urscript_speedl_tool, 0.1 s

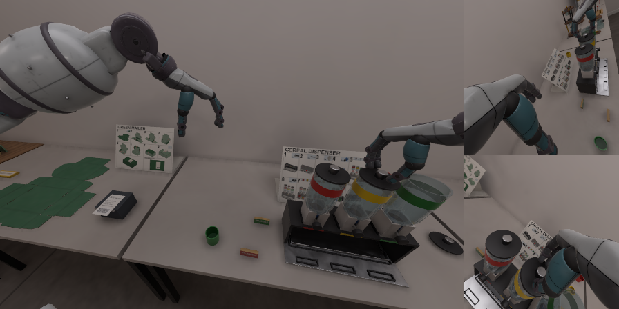R 422 278 336, 0 100 0, -7 0 100, 41, tips 21 27 153, 30 88 155, 5 89 154. L -97 201 460, -1 100 1, -82 0 -57, 110, tips 21 7 153, 30 -123 155, 6 -123 155. Base. Camera 685, 0 56 83, 100 0 0

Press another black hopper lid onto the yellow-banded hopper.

speedl(in_tool([0.000, 0.000, -0.007, 0.00, 0.00, 0.00]), a=5) # right
rq_move(166) # right
set_thumb([0.000, 0.000, 0.000]) # right
set_index([0.000, 0.000, 0.000]) # right
set_middle([0.000, 0.000, 0.000]) # right
speedl(in_tool([0.000, 0.000, 0.000, 0.00, 0.00, 0.00]), a=5) # left
rq_move(20) # left
set_thumb([0.000, 0.000, 0.000]) # left
set_index([0.000, 0.000, 0.000]) # left
set_middle([0.000, 0.000, 0.000]) # left
set_base([0.000, 0.000, 0.00])
